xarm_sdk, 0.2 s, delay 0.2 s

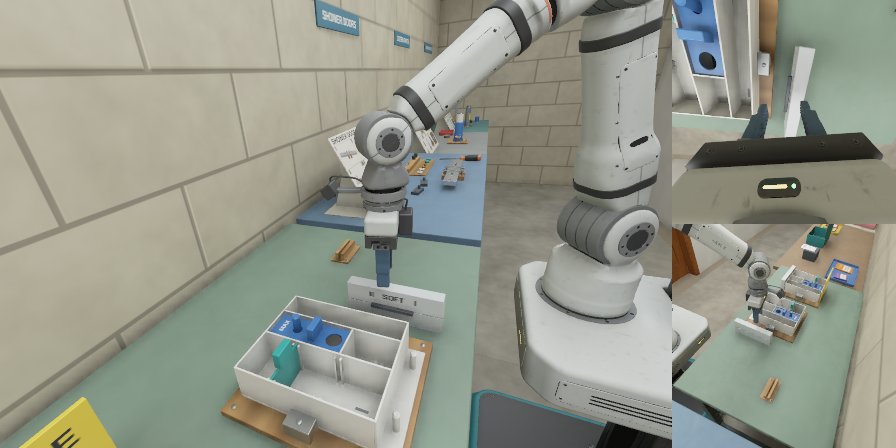R 410 236 123, 0 0 -100, 20 -98 0, 46. Camera 276 670 424, 41 -81 -42, -90 -42 -8
arm.set_servo_cartesian([410.1, 236.5, 123.1, -180.0, 0.1, 11.6])
arm.set_gripper_position(355)

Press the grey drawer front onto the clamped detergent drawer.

arm.set_servo_cartesian([397.5, 212.9, 106.8, -180.0, 0.4, -0.1])
